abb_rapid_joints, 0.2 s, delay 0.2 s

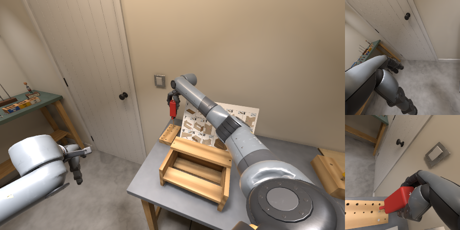R joints 54 51 -24 57 59 -67 -1, 744 -443 221, 0 0 -100, 100 7 0, 35, tips 7 20 122, 26 71 124, 6 71 124, -14 43 56. L joints 58 59 -61 125 42 -81 74, 558 88 215, 0 2 -100, -100 6 0, 96, tips 16 11 122, 29 -104 124, 6 -104 124, -18 -105 121. Torso joints 754. Base. Head -32 34. Camera 125 -47 648, 70 -44 -56, -53 -85 0
T_ROB_R: MoveAbsJ [53.8,51.2,-24.4,57.4,59.3,-66.5,-0.8], vmax, fine, tool0;
T_ROB_R: g_MoveTo 34.9;
T_ROB_R: Set_thumb [6.9,19.6,122.3];
T_ROB_R: Set_index [25.7,70.6,124.3];
T_ROB_R: Set_middle [5.6,71.3,123.6];
T_ROB_R: Set_ring [-13.6,42.9,56.4];
T_ROB_L: MoveAbsJ [58.0,58.6,-61.2,124.9,42.3,-81.3,74.3], vmax, fine, tool0;
T_ROB_L: g_MoveTo 96.0;
T_ROB_L: Set_thumb [16.4,10.8,122.5];
T_ROB_L: Set_index [28.8,-103.6,124.3];
T_ROB_L: Set_middle [5.6,-104.3,124.4];
T_ROB_L: Set_ring [-17.8,-104.6,121.4];
Set_torso [754.5];
Set_base [0.0,0.0,0.0];
Set_head [-32.1,34.0];

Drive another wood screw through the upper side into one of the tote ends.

T_ROB_R: MoveAbsJ [53.8,50.9,-24.6,56.9,59.2,-66.3,-1.0], vmax, fine, tool0;
T_ROB_R: g_MoveTo 20.3;
T_ROB_R: Set_thumb [16.4,60.5,108.4];
T_ROB_R: Set_index [23.9,48.5,117.3];
T_ROB_R: Set_middle [5.6,49.6,112.9];
T_ROB_R: Set_ring [-13.5,42.8,56.8];
T_ROB_L: MoveAbsJ [58.0,58.6,-61.2,124.8,42.3,-81.2,74.3], vmax, fine, tool0;
T_ROB_L: Set_thumb [16.6,10.8,122.6];
T_ROB_L: Set_index [28.4,-103.7,124.6];
T_ROB_L: Set_middle [5.6,-104.8,124.3];
T_ROB_L: Set_ring [-18.0,-104.9,121.3];
